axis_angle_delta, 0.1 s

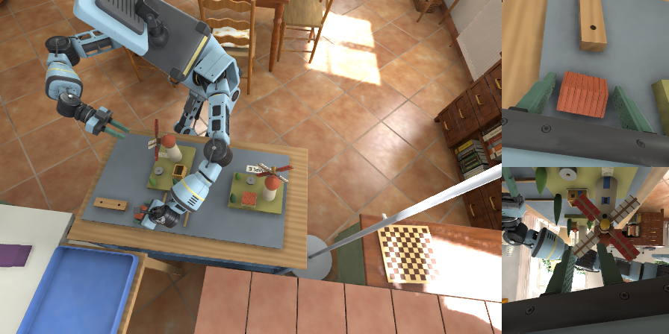R 486 103 1013, -32 80 -50, -84 -49 -25, 32. L 669 315 813, 25 -73 -63, -95 -33 0, 78. Base. Camera 640 838 1862, -38 -25 -89, -61 79 4

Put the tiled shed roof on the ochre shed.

right position: 0.0 0.0 0.0
left gripper: 3.8
base: 0.0 0.0 0.0
